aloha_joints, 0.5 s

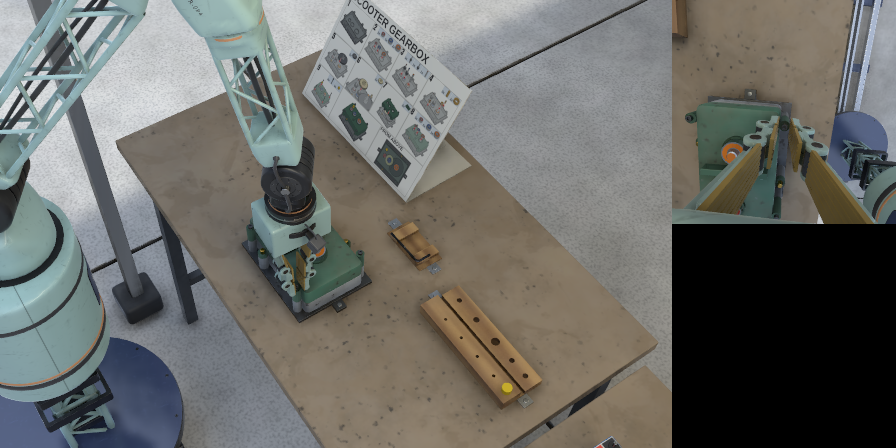R joints 36 33 135 1 12 -124, 464 -311 111, 0 0 -100, -100 5 0, 18. Torso joints 155. Camera 6 -1146 1547, 33 50 -80, 84 -55 0
[0.623, 0.581, 2.357, 0.016, 0.202, -2.156, 0.10, 0.155]

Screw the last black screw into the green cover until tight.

[0.623, 0.581, 2.356, 0.016, 0.203, -2.319, 0.00, 0.154]
